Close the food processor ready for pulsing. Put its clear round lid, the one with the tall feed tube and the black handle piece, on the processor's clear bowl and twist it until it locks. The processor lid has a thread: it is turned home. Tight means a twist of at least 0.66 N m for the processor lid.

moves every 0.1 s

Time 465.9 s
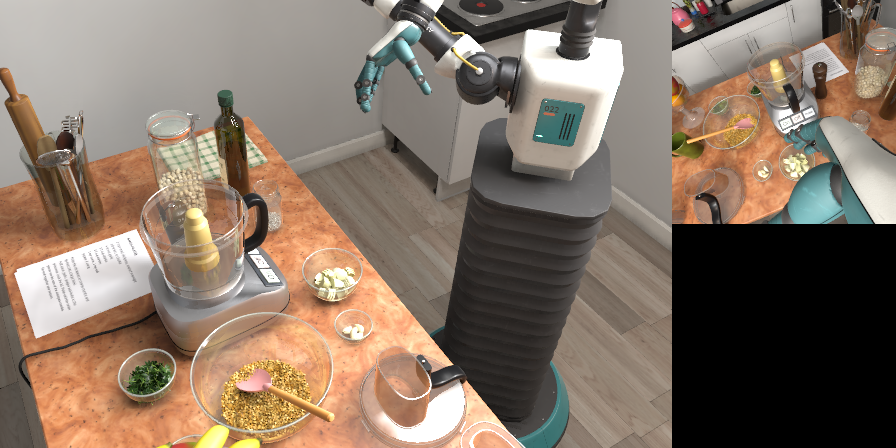C543 R528658506519568429406532506096t515488623i521606624m504606625r487607622l472604602e522644609

R502499498
R500504492500498500500
R498511483499495501500
R494521473499492501500
R492529464498489502500
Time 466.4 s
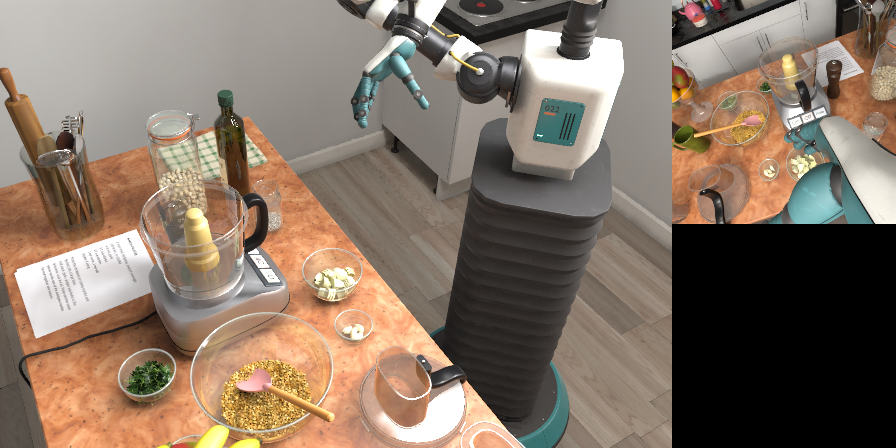C543 R526665499524567430405532498096t515488623i521606624m504606625r487607622l472604602e515650603

R492534459498488502500
R494535457497488503500
R497531459497490503500e474561454
R499528462497491503500e490525478
R498526466498492503500e499500497
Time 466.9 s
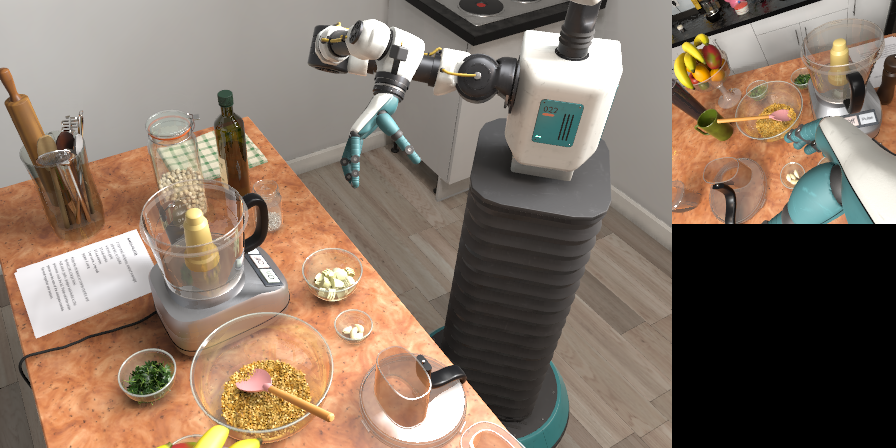C543 R523683479535565433406527478096t515488623i521606624m504606625r487607622l472604602e501675584

R498526468497492503500e496519487
R498526467496493502500e493551471
R498530463496493502500
R498534460497492503500
R500535458497492504500
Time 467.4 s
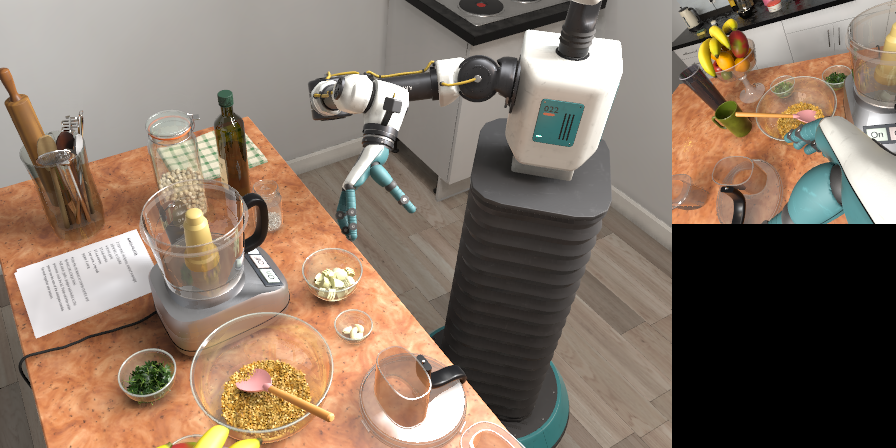C543 R521699462542563435410521462096t515488623i521606624m504606625r487607622l472604602e500698570

R501535459496493504500
R502535459496493504500
R503535460497494504500
R504535460497494505500
R504534460497495505500
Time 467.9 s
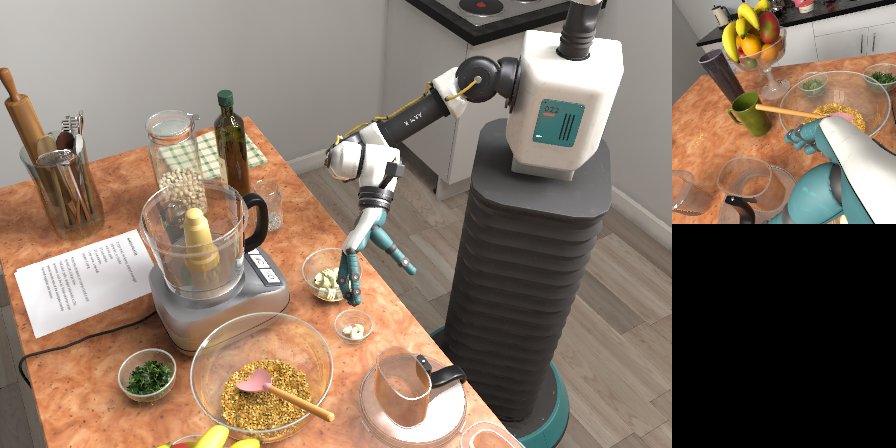C543 R522718441545563437414512451096t515488623i521606624m504606625r487607622l472604602e511726551

R504532462498496505500
R504528466498497504500
R504521473498497504500
R503516480499498503500
R502509488
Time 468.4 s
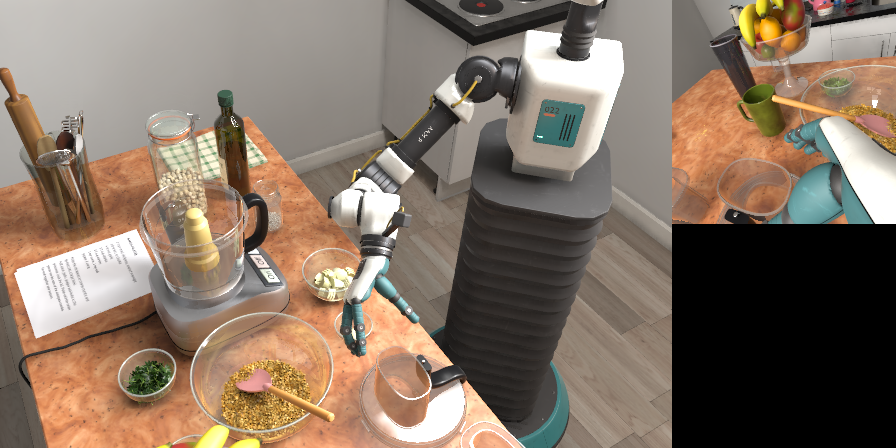C543 R524731426545564438416506445096t515488623i521606624m504606625r487607622l472604602e525738539

R501503496500500501500
hold
hold
hold
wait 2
R502497501
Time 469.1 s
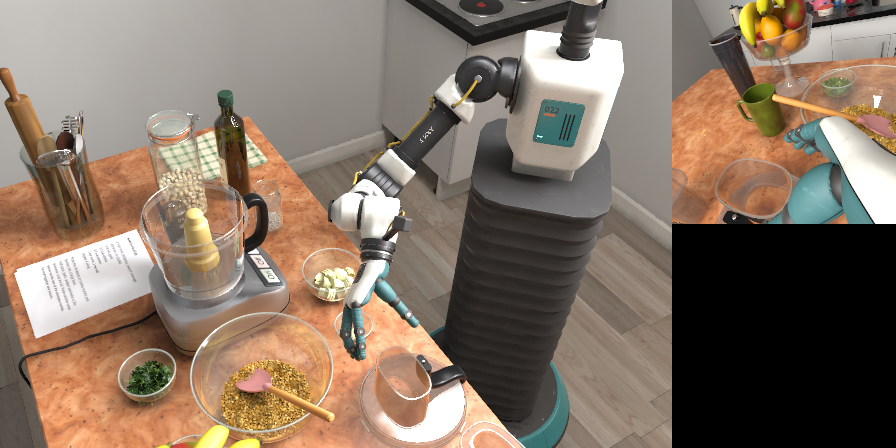C543 R523731425545564438416506445096t515488623i521606624m504606625r487607622l472604602e526739538

R503496501
R502496501
hold
hold
hold
R505507496499500501500
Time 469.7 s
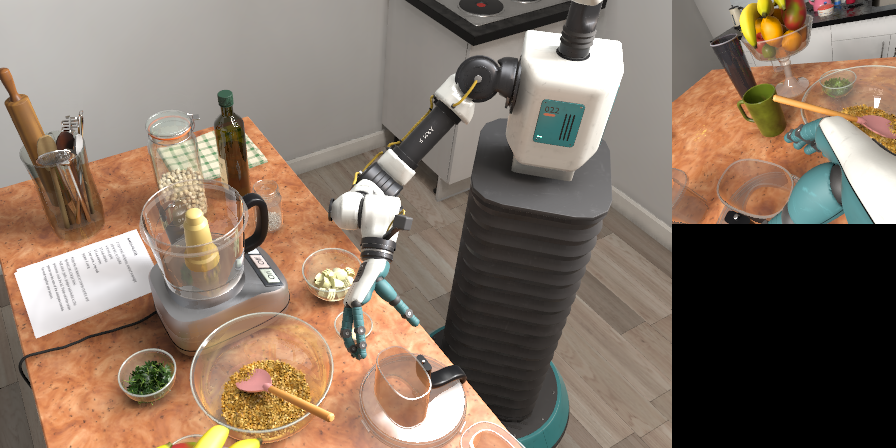C543 R524731425545564438416506445096t515488623i521606624m504606625r487607622l472604602e526739538

R509516490
R513523486
R514523484
R513522485
R510518488
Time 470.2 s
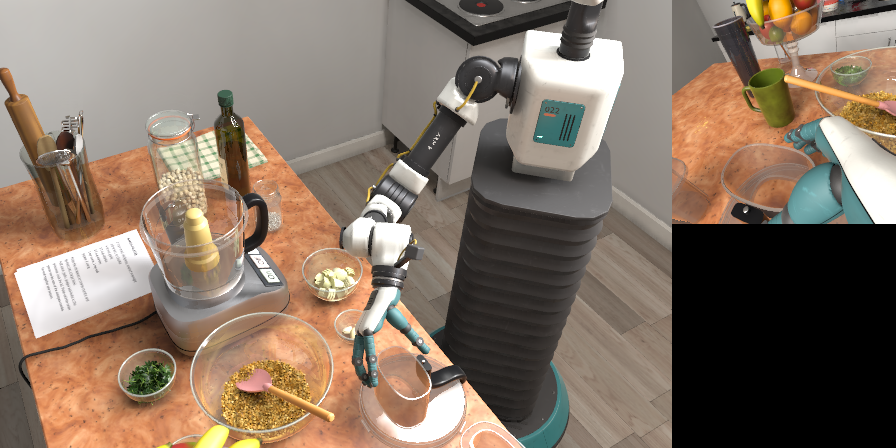C543 R529743417545564438416505445096t515488623i521606624m504606625r487607622l472604602e535744534

R508513492
R506508495
R504503498
hold
hold
Rm500495500r500495500l500497502
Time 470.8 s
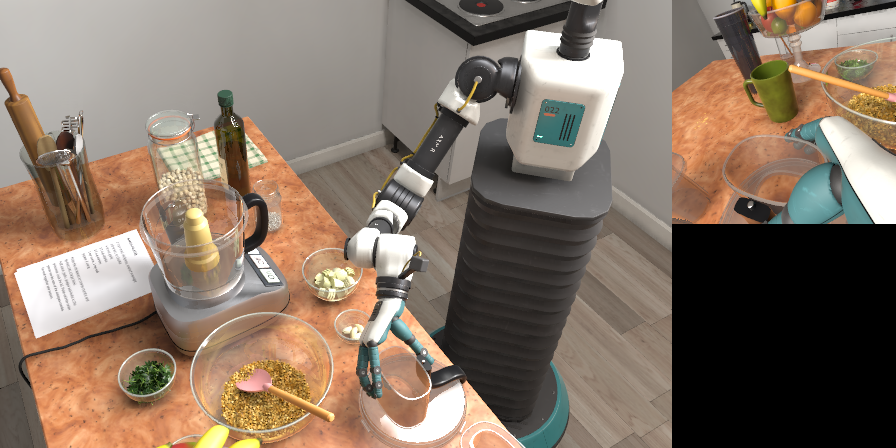C543 R531746416544564437416505445096t515488623i521606624m504606625r487607622l472604602e538746533

hold
Rm500495500r500495500l500497502
Rm500495500r500495500l500496502
Rm500495500r500495500
Rm500495500r500495500l500497502
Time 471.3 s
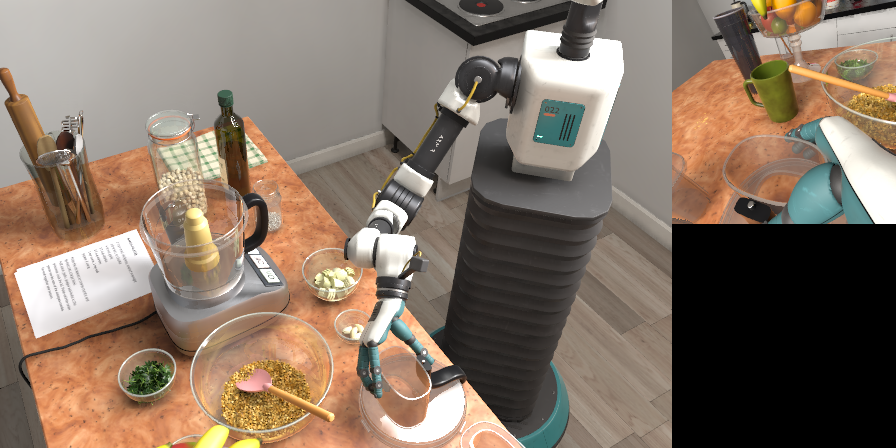C543 R531746415544564438416505445096t515488623i521606624m504598625r488598622l472599605e538746533

Rm500495500r500495500
Rm500495500r500495500l500498501
Rm500499500r500495500l500495502
Rt500516504i500492503m500496500r500501500l501500500
Rt501534505i499483504m500492500r500503500l500501500
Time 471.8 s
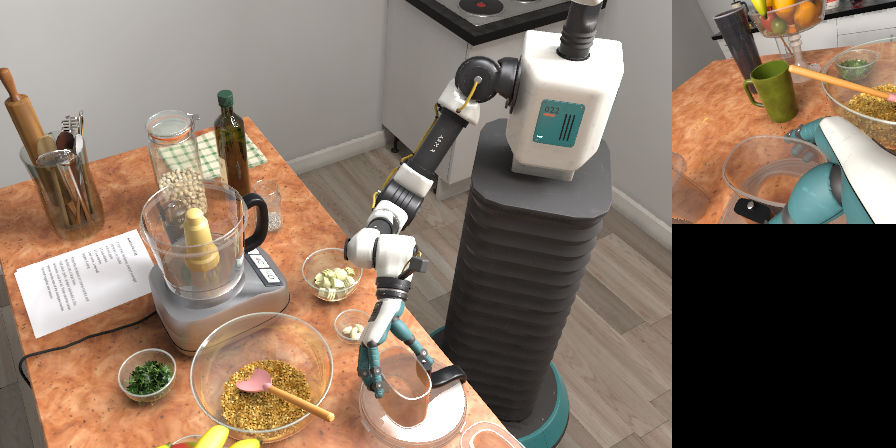C543 R531746415545564438416505445093t515491624i521603625m504595625r488594622l472595607e538746533

Rt502547502i499477504m500487499r500502500
Rm500485499r500496500
Rt501544500i500480503m500480498r500494501l500498501
Rr500494501
Rr500494500
Rr500496500
hold
R501495500i499482502r500495500
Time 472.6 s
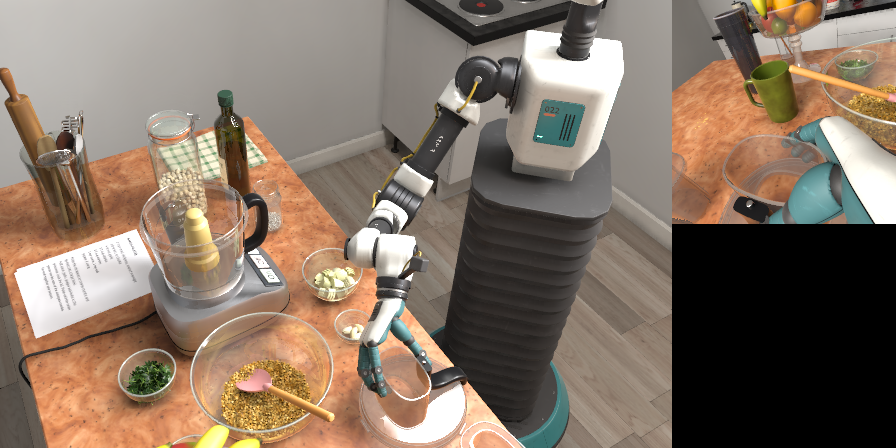C543 R531746415544564437416505445086t515495625i521597627m504594625r487593622l472593608e538746533

R500489501
R498477502
R497465503500501500500
R494454505
R492447506500502500500
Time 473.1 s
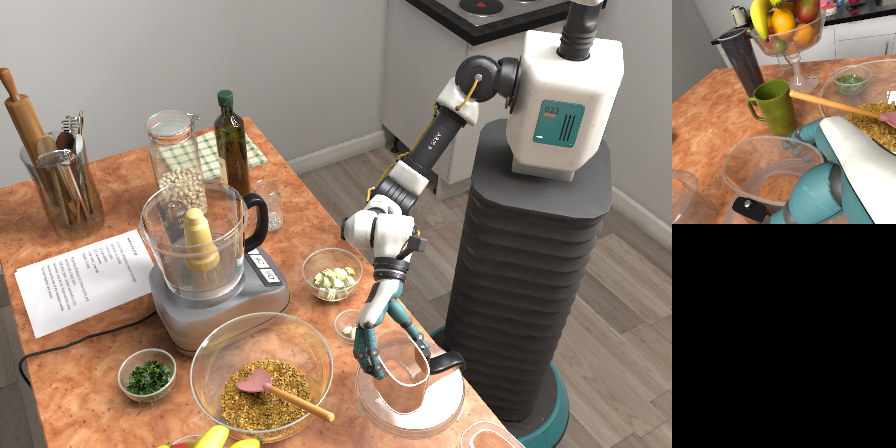C543 R528732416544564437416505446084t514496625i520595627m503594625r487593621l472593608e534742530

R489443506500502500500
R487443507500503500500
R485443508500503500500
R482444509500503500500
R479445511500504500500
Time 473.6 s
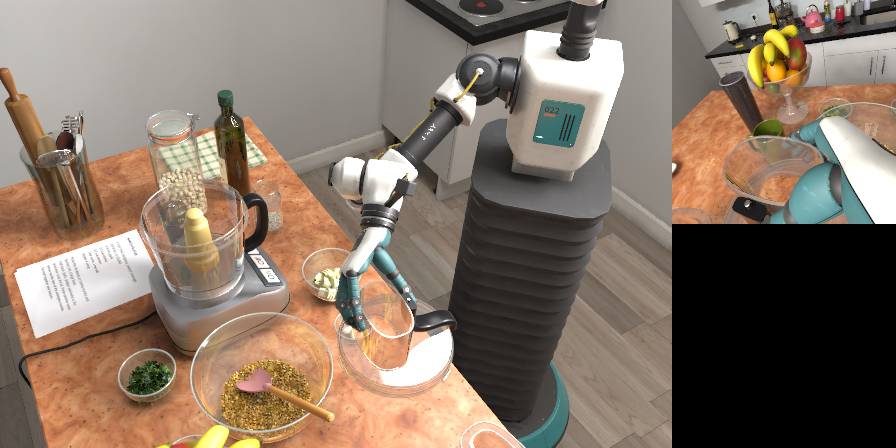C543 R519704420540564435413505451084t514496625i520595627m503594625r487593621l472593608e525728523

R477448512500504500500
R474450514500504500500i500485502r501494501
R471452515500505500500
R470455517499505500500
R467457519499505500500
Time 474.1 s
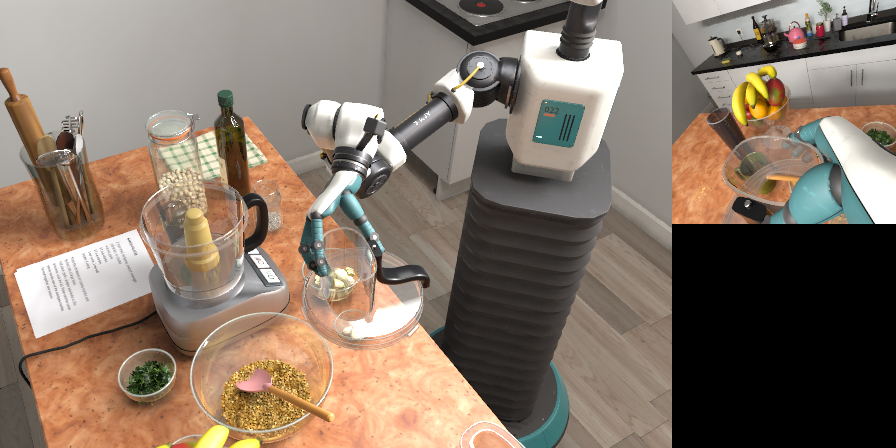C543 R504680427535564431409505459084t514496625i520596627m503594625r487593622l472593608e516711521

R464461522500505500500t502543500r500495500
R461465524500504500500
R459470525500504500500
R457474526500504500500
R456478527500504500500
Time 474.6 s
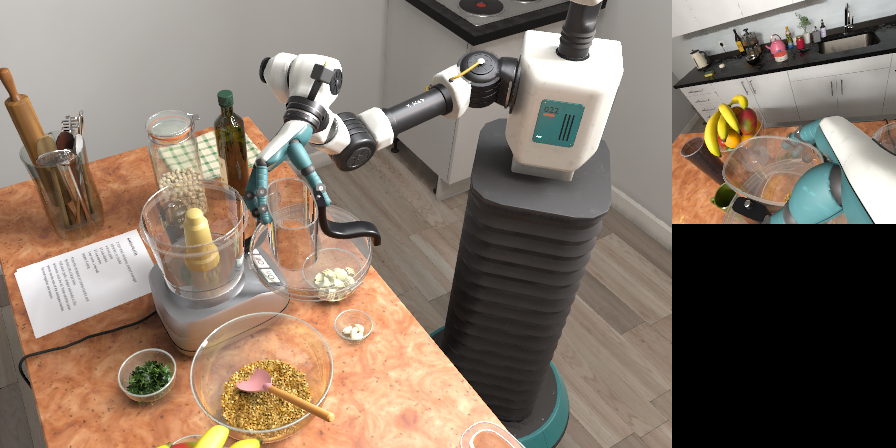C543 R482665439530564429406505465084t514496625i520596627m503594625r487593622l472593608e508698527

R456482528500504500500
R455487530
R455491531499503500500
R454494531
R454497531500502500500
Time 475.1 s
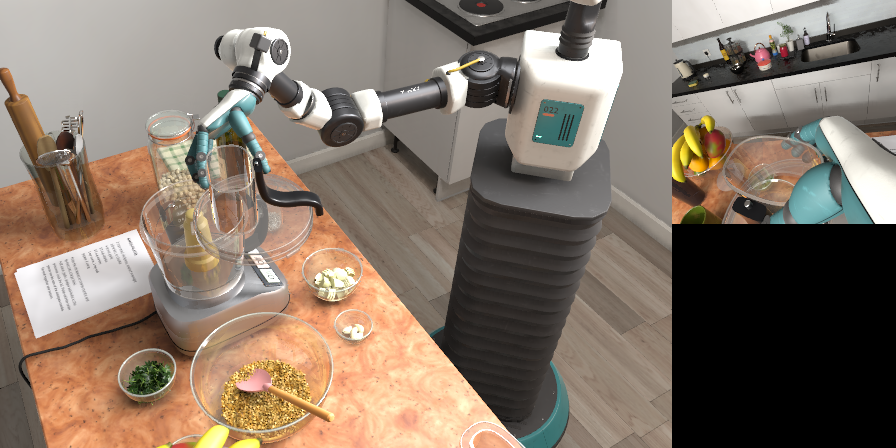C543 R457661454527564428405505469084t514496625i520596627m503594625r487593622l472593608e503689537

R454500532500502500500
R455503532
R458505530t502542500i500486502m501481499
R463506527500501500500
R470505523
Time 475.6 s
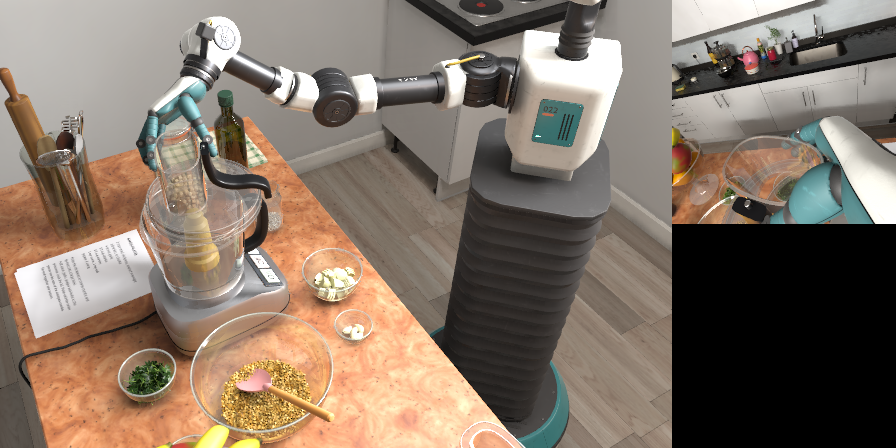C543 R434664469526564428405505471084t514496625i521596627m504594626r487593622l472593608e500681544

R478504518
R488502511
R496500505
hold
hold
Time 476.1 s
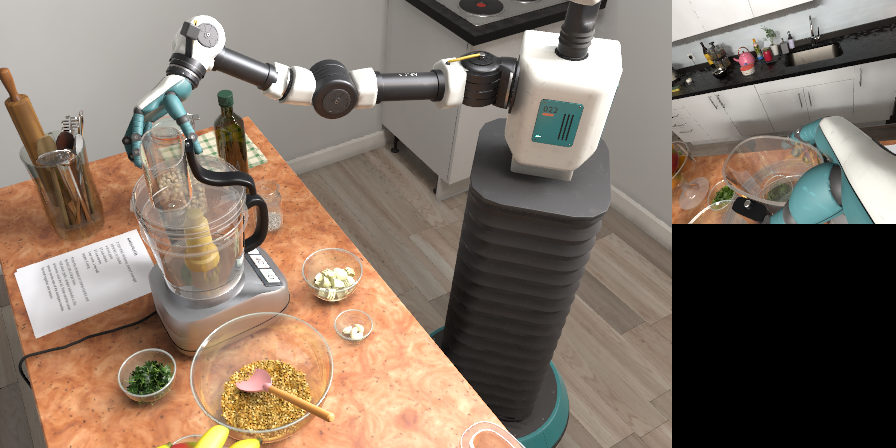C543 R428666473525564427404505471084t514496625i521596627m504594626r487593622l472593608e500677545

hold
hold
hold
R504497503
R505497503
hold
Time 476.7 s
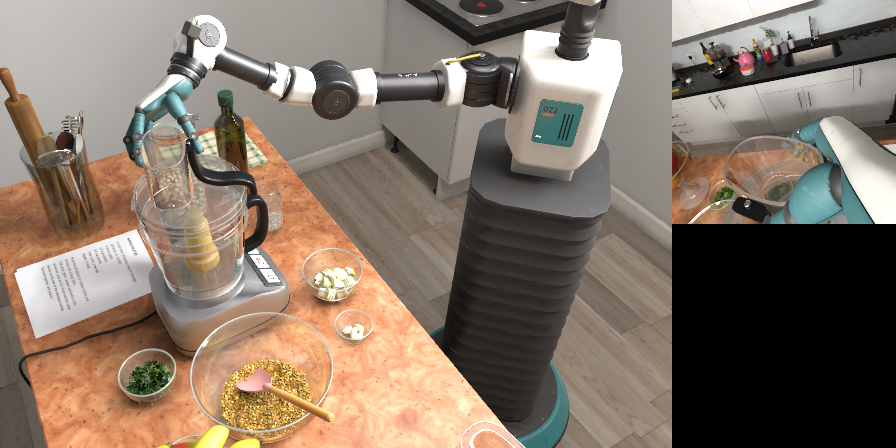C543 R429666473525564427404505471084t514495625i521596627m504594626r487593622l472593608e500678545

hold
hold
R502503502498499500500
R502508503496498499500
R501511503t502541500i500487502r500494501
R502511503
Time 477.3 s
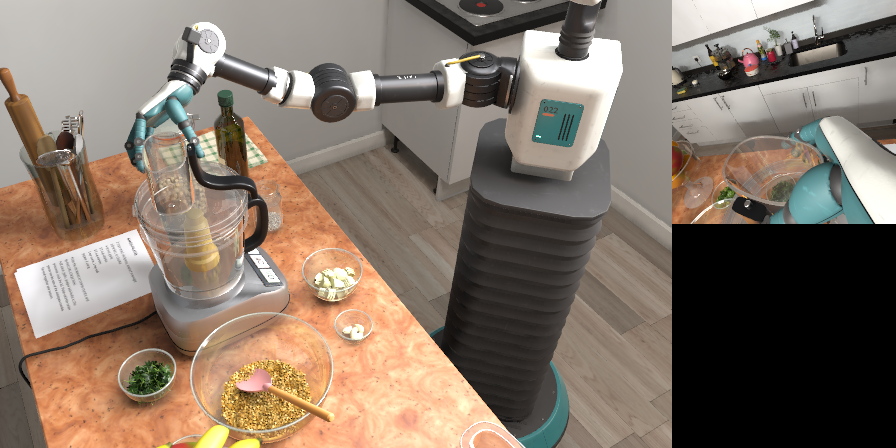C543 R428669473527561426405505469084t514496625i521596627m504594626r487593622l472593608e500681547

R503511502
R504511501
R503509501499500500500r500495500
R502507502
R502504502
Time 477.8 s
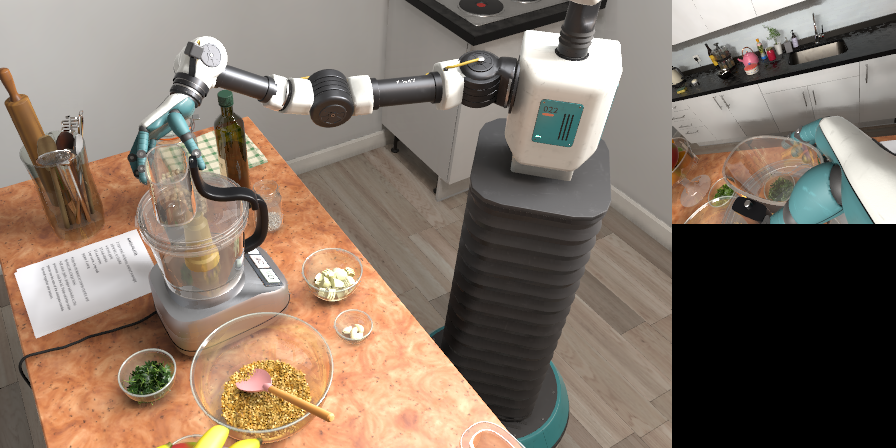C543 R429675473527561425405504469084t514496625i521596627m504594626r487593622l472593608e499686550

R503502501
hold
hold
hold
R503499502501504499500
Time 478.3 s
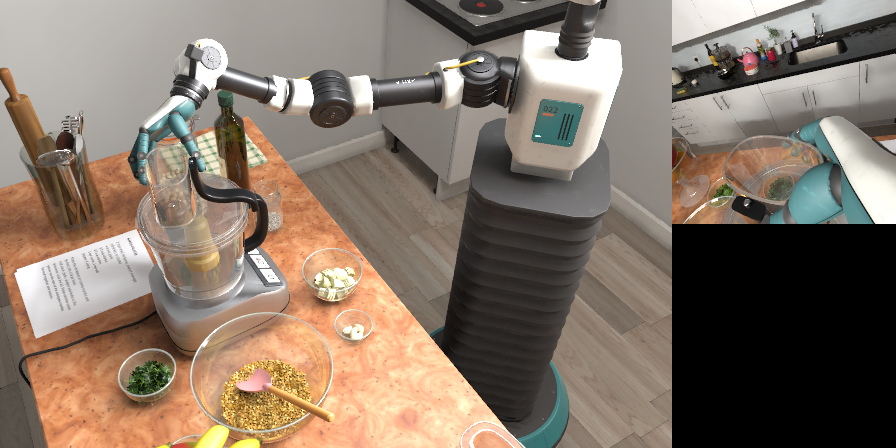C543 R428676473526561425405504470084t515496625i521597627m504594626r487593622l472593608e499687551

R504499503500508499500
R505500505500513500500
R506500505500516500500
R506499505500517499500
R507499504500517499500
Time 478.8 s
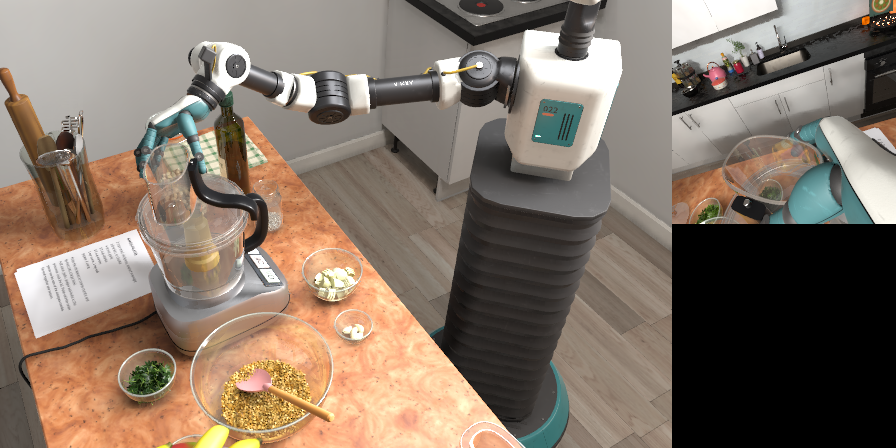C543 R429676475507561421400504494084t515496625i521597627m504594626r487593622l472593608e498691559

R507499504500517500500
R507499504500518500500
R508499504500518499500
R508499503500518499500t500539500i499487502r500494501
R507499503500516500500
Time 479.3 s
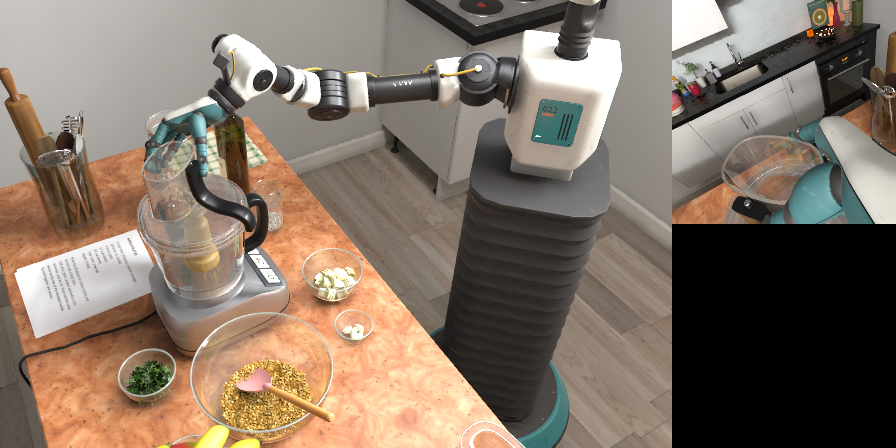C543 R430676476485561422403504523084t514497625i522598627m505595626r487594622l472593608e498692563

R506499502500513500500
hold
R505500503t505538501m499479498r500495501
R505500503
R505500503501505501500
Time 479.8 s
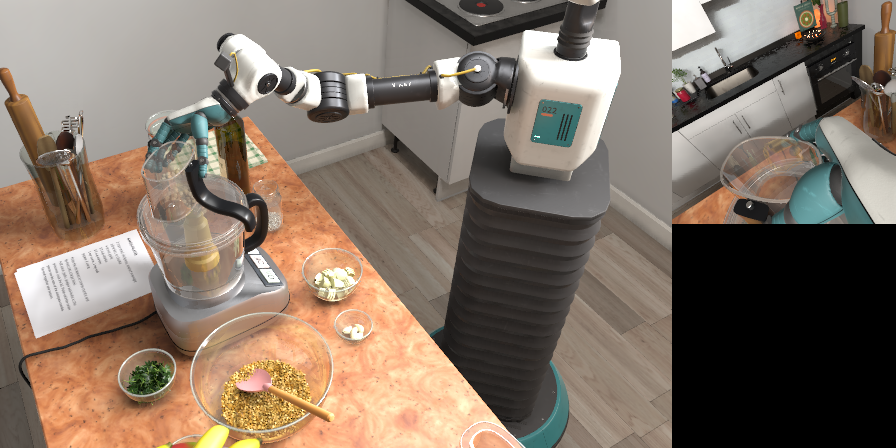C543 R430676477481560423404505527084t512497625i523598626m506595627r488595623l472593608e498693563

Rt507538500i497486502
hold
R505500502t503519502i498493501m499489499r500498500
Rt499500500i501500500m500499500r500499500
Rt499498500i500502500m500502500r500502500l500502499
Rt499496499i500504499m500504500r500503500l500504498
Rr500503500
